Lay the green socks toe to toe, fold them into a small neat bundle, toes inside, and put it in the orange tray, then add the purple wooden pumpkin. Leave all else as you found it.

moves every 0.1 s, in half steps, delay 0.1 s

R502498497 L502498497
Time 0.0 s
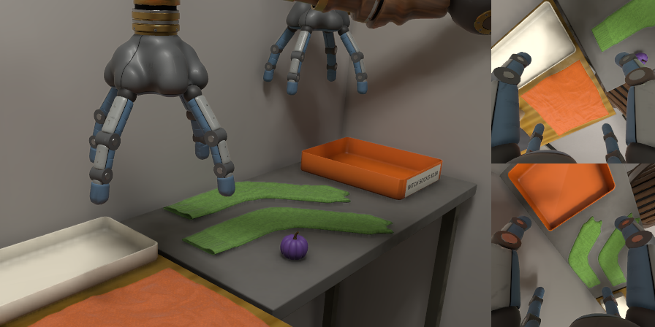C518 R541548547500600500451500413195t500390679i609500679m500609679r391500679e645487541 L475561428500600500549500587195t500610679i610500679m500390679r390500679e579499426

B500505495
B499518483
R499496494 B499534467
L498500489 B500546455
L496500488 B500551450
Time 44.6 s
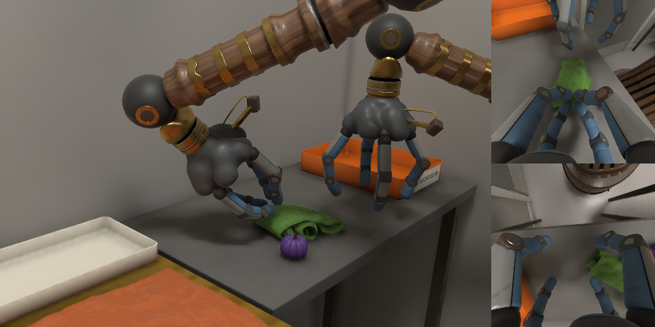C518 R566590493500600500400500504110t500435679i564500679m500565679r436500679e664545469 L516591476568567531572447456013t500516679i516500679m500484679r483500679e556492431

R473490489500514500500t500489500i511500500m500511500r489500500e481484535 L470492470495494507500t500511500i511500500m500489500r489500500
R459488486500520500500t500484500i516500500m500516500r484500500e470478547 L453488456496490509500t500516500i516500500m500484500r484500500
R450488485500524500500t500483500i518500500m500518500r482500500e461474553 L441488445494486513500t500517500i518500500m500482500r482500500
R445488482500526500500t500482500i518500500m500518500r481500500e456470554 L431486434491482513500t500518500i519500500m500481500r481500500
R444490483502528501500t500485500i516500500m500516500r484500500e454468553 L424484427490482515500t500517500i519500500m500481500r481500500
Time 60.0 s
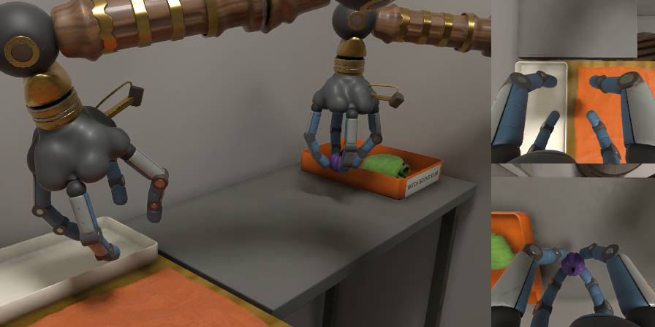C518 R555585519500600500400500495040t500470679i530500679m500530679r470500678e659514508 L460582427526591533596472501090t500555679i554500678m500445679r445500679e540493427

R528496604e501472520
R527496606e496472519
R527496606e491470520
R527498606e484470520
R528498604e479472520
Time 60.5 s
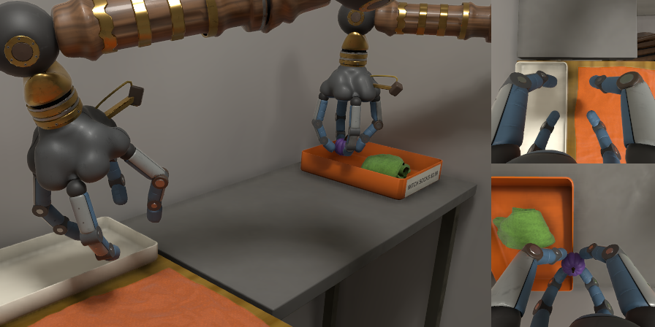C518 R563585552500600499400500495040t500470679i530500679m500530679r470500678e660506514 L460582427526591533596472501090t500555679i554500678m500445679r445500679e540493427

R526504600e473474518
R521526582e466486511
R517550557e460502502
R508556527e466512494
R501548506r514499494e474516492
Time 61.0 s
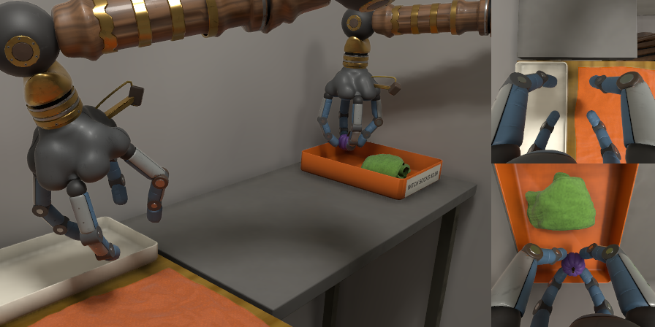C518 R569591577500600499400500495040t500470679i530500679m500530679r470500678e653501517 L460582427526591533596473501090t500555679i554500678m500445679r445500679e540493427

R499534494e481514492
R500522493
R501516496
R499514497
R499506497
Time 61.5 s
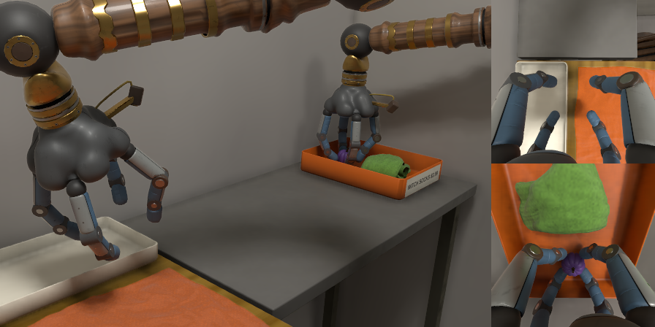C518 R570600578500600500400500495040t500470679i530500679m500530679r470500679e650504515 L460582427526591533596472501090t500555679i554500678m500445679r445500679e540493427

hold
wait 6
R501496496t500505498i492501497m500493497r507499497
Rt500499500i499500500m500499500r501500500
R499496497i501500500m500501500r499500500
Rt500499500i502500500m500501500r499500500
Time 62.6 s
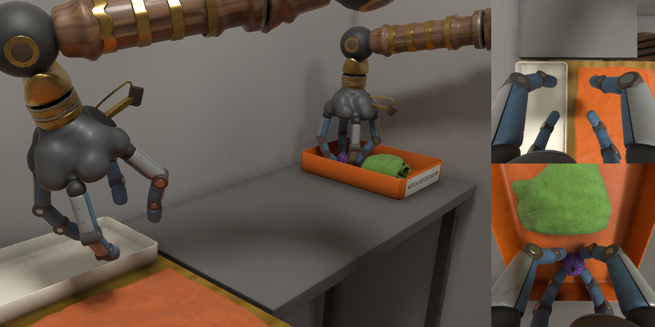C518 R570601578500600500400500495043t500469679i531500679m500531679r469500679e650504515 L460582427526591533596472501090t500555679i554500678m500445679r445500679e540493427

Rt500498499i502500499m500502499r498500499
Rt500497499i502500499m500503499r497500499
Rt500492500i508500500m500508500r492500500
hold
hold
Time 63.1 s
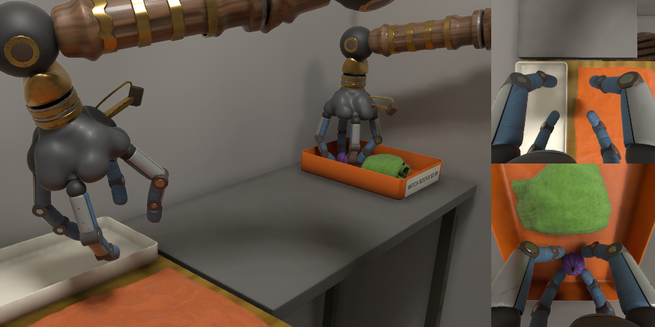C518 R569601578500600500400500495054t500463679i536500679m500537679r463500678e650504515 L460582427526591533596472501090t500555679i554500678m500445679r445500679e540493427

Rt500498500
Rr499500500
hold
R501486496
R501468496
R501446496
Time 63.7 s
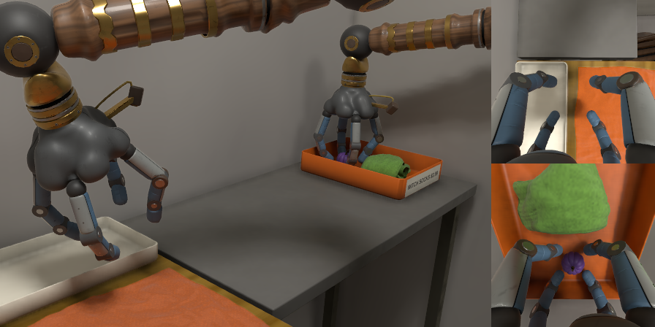C518 R569600578500600500400500495061t500459679i540500679m500540679r460500679e650504515 L460582427526591533596472501090t500555679i554500678m500445679r445500679e540493427

R503426492
R505416479e524472514
R505416457e534476511
R508430442e537488503
R510448436
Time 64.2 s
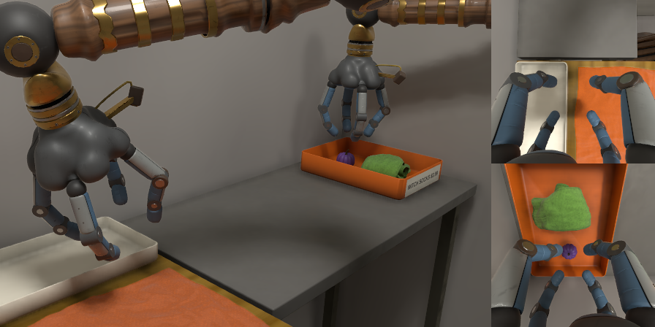C518 R570580572500600501400500495061t500459679i540500679m500540679r460500679e659499518 L460582427526591533596472501090t500555679i554500678m500445679r445500679e540493427

R509466441
R506476448
R503486463
R502494482
hold
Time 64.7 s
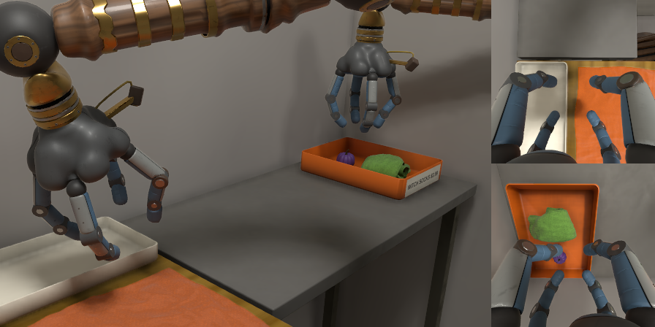C518 R572573560500600501400500495061t500459679i540500679m500540679r460500679e667500516 L460582427526591533596472501090t500555679i554500678m500445679r445500679e540493427

hold
hold
hold
hold
hold
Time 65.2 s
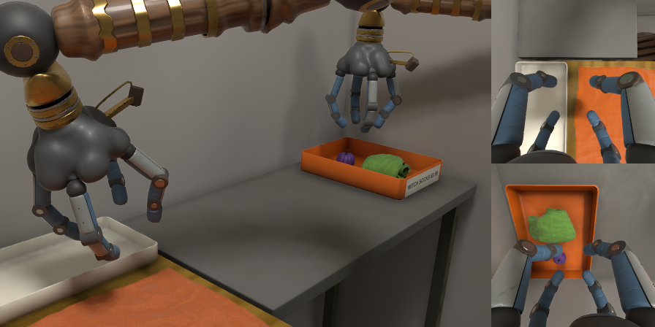C518 R572573559500600500400500495061t500459679i540500679m500540679r460500679e667500516 L460582427526591533596472501090t500555679i554500678m500445679r445500679e540493427

hold
hold
hold
hold
hold
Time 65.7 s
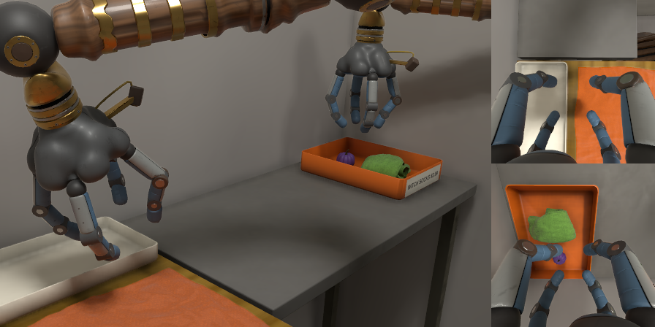C518 R572573560500600500400500495061t500459679i540500679m500540679r460500679e667500516 L460582427526591533596472501090t500555679i554500678m500445679r445500679e540493427

done
